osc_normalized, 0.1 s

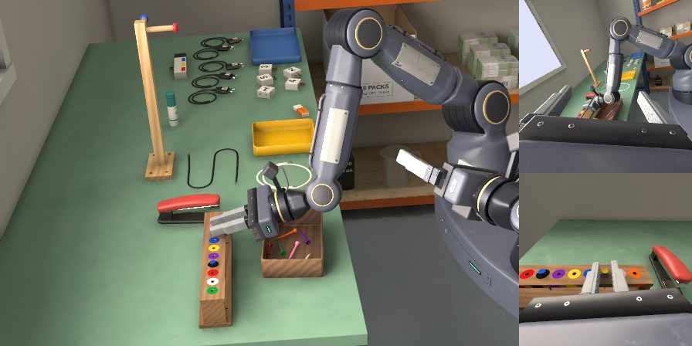R 643 -128 932, 94 -22 -28, -20 -97 11, 18. L 341 203 1196, 23 -97 -7, -89 -18 -41, 110. Camera 790 1141 1789, -16 -85 -50, -97 22 -7

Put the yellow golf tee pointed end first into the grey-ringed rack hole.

[-0.012, 0.000, 0.051, 0.015, 0.013, 0.000, -0.05, 0.000, 0.000, 0.000, 0.000, 0.000, 0.000, -1.00]
